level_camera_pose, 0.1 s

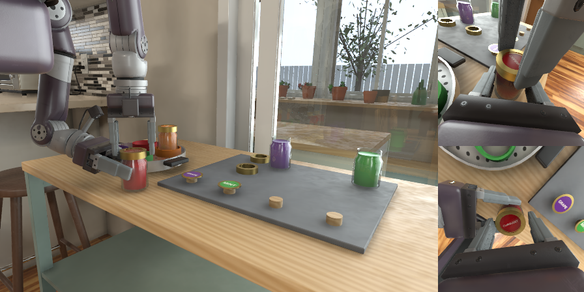R -188 153 642, 0 100 -1, 98 0 21, 67. L -191 197 640, 93 32 -21, -22 -1 -98, 59. Base. Camera 245, 0 22 98, 100 -2 0
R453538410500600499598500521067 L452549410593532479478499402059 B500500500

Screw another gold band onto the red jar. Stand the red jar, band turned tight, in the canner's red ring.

R453538410500600499580500560067 L452549410593532479479499402049
